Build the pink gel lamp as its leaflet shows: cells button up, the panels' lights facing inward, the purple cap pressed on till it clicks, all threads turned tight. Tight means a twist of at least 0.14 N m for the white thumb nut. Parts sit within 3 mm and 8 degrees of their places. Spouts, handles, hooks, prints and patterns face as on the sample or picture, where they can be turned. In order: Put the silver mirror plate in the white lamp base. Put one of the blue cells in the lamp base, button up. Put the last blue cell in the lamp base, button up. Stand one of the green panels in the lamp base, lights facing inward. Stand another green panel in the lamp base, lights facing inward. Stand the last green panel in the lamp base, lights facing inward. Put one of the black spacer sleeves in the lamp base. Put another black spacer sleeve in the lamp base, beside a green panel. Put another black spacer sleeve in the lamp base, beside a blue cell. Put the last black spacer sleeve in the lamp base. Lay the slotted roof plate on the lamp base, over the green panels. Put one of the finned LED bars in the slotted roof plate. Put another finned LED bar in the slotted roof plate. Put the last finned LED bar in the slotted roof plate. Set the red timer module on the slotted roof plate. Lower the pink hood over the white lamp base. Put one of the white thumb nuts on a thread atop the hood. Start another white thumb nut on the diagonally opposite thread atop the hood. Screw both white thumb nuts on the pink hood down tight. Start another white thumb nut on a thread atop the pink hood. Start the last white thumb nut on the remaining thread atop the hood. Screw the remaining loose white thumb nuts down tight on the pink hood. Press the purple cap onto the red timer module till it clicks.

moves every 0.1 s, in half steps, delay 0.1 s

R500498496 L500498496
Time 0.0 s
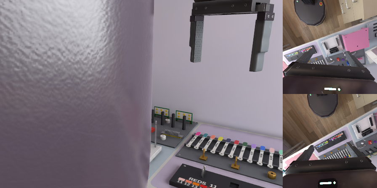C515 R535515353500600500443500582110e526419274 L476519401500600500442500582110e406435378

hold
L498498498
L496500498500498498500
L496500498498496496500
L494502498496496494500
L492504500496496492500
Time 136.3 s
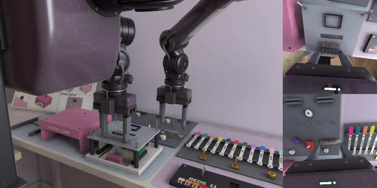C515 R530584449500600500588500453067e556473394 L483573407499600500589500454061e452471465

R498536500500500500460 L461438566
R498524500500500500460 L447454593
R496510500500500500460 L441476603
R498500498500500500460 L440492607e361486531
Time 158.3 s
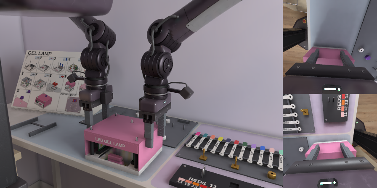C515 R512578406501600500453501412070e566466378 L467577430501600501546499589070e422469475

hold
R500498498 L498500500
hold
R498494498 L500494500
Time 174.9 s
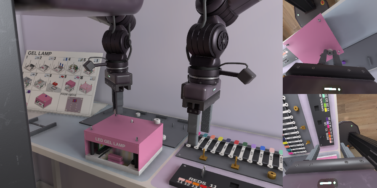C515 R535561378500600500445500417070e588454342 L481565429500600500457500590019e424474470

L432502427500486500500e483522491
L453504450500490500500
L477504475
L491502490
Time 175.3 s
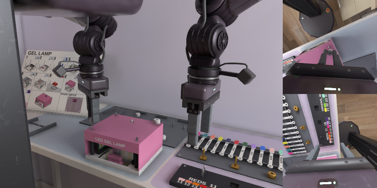C515 R534561378500600500445500417070e588454342 L465566413501600500447500585019e419479468

hold
hold
hold
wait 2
L502500500
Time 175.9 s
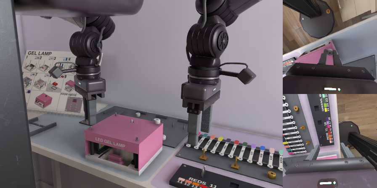C515 R535561378500600500445500417070e588454342 L465566412501600500447500585019e419479468

hold
hold
hold
L498500498
L500504498
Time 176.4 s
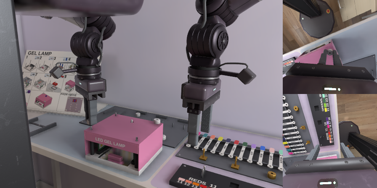C515 R535561378500600500445500417070e588454342 L466566413501600500447500585019e420479468

L500508498500498498500
L500510498
L498510500
L498510500
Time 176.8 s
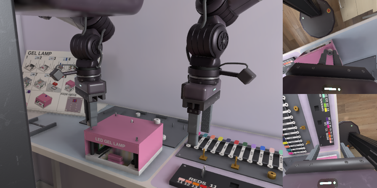C515 R535561378500600500445500417070e588454342 L466568413501600500446501584019e418480467

L498510498
L498510498
L500506498
hold
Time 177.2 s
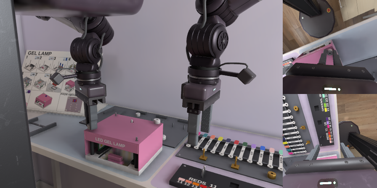C515 R535561378500600500445500417070e588454342 L466570413501600500446500584019e418480467

hold
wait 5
R494498508500474500500
R489498521500446500463
R486498531500422500500
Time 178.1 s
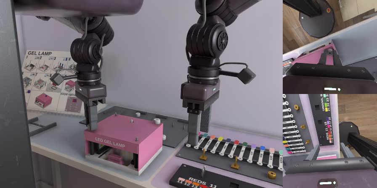C515 R534561378500600500451500413070e588454343 L466570413501600500446500584019e418481467

R482498539500404500500e485484559
R480496541500396500500e481476565
R480498541502394500500e477476557
R480498541502394500500
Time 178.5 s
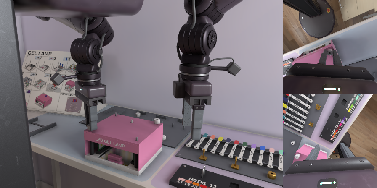C515 R530560388500600500528500404056e583450358 L466570413501600500446501584019e418481467

R480498539500396500500
R480498541500394500500
R480498541500394500500
R480498541502394500500e476494537
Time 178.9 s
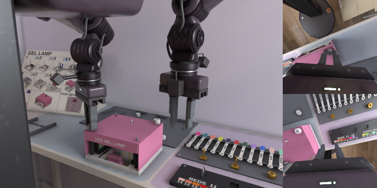C515 R526560397500600500588500453033e577446370 L466570413501600500446501584019e418481467

R480498539502394500500e474496535
R482500539500394500500e466486542
R482498541500394500500e460476544
R480498541500394500500e470488534
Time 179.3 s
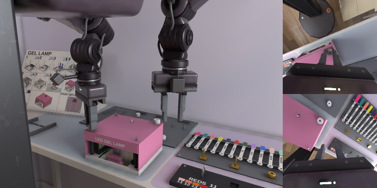C515 R522560405500600500598500521033e572445376 L466570413501600500446501584019e418481467

R480500537500396500500e472500530
R482498539500396500500e466488532
R482498539500394500500
R482498539500396500500
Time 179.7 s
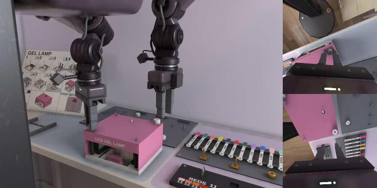C515 R518560414500600500553500585033e564442384 L466570413501600500446501584019e418480467

R482498537500400502500
R485498529500420502500
R491498520502442500500
R497498510502470500500
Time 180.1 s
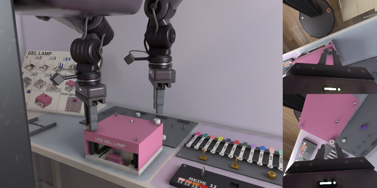C515 R514560423500600500479500598033e553436391 L466570413501600500446501584019e418481467

R498498500500490500500
hold
hold
hold
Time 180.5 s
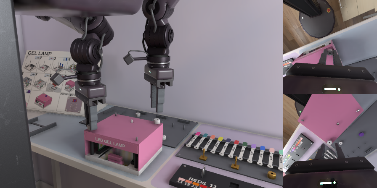C515 R513560424500600500470500595033e553436391 L466570413501600500446501584019e418481467

hold
R500522498e506526502
R500544498e508552504
R502546498500502500500e504552504
R502536498500502500467e508540500
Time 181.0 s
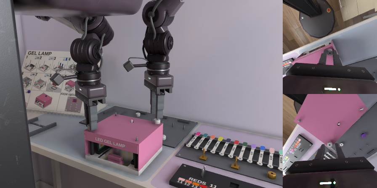C515 R513567424500600500471500596033e554444392 L466570413501600500446501584019e418481467

R500520498e508528498
R500506498e500512500
hold
hold
